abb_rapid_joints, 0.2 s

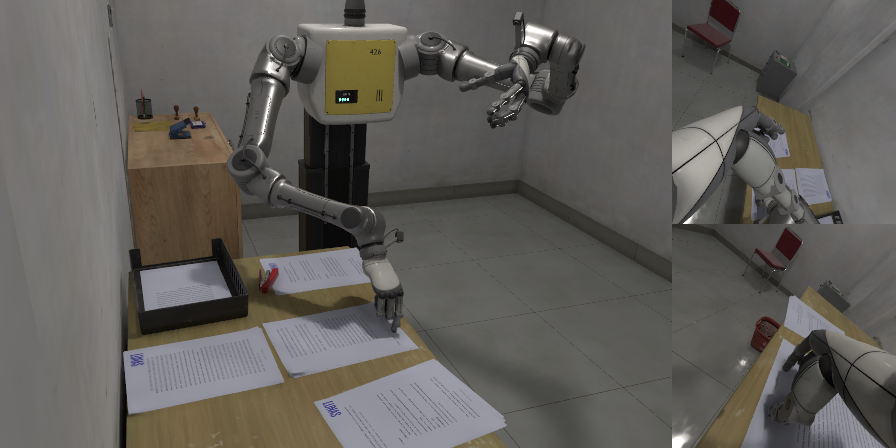R joints 41 29 -49 74 -157 56 -131, 687 -114 16, 1 1 -100, 100 3 1, 35, tips 13 16 134, 16 86 135, 7 47 80, -11 44 71. L joints 61 50 -30 89 -92 61 -103, 685 64 531, -9 -91 -41, -94 -5 33, 104, tips 9 10 133, 25 -112 135, 7 -113 135, -11 -113 131. Torso joints 802. Camera 1787 -611 766, -87 29 -39, 30 95 2
T_ROB_R: MoveAbsJ [41.2,29.3,-49.0,74.2,-157.4,56.4,-131.0], vmax, fine, tool0;
T_ROB_R: g_MoveTo 34.5;
T_ROB_R: Set_thumb [12.9,15.9,133.8];
T_ROB_R: Set_index [16.3,86.1,135.4];
T_ROB_R: Set_middle [6.6,47.2,80.1];
T_ROB_R: Set_ring [-10.8,43.9,71.2];
T_ROB_L: MoveAbsJ [61.1,50.1,-30.3,88.6,-91.8,60.6,-103.4], vmax, fine, tool0;
T_ROB_L: g_MoveTo 103.7;
T_ROB_L: Set_thumb [8.8,9.9,133.1];
T_ROB_L: Set_index [24.9,-112.5,134.8];
T_ROB_L: Set_middle [6.5,-112.5,135.3];
T_ROB_L: Set_ring [-11.4,-113.2,131.3];
Set_torso [802.4];

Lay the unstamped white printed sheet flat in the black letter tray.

T_ROB_R: MoveAbsJ [41.5,29.1,-49.2,73.9,-157.4,56.8,-131.2], vmax, fine, tool0;
T_ROB_R: g_MoveTo 27.1;
T_ROB_R: Set_thumb [12.9,21.9,133.8];
T_ROB_R: Set_index [16.3,80.1,135.4];
T_ROB_R: Set_middle [6.6,47.2,77.1];
T_ROB_R: Set_ring [-10.8,43.9,68.3];
T_ROB_L: MoveAbsJ [61.1,50.1,-30.3,88.5,-91.8,60.6,-103.4], vmax, fine, tool0;
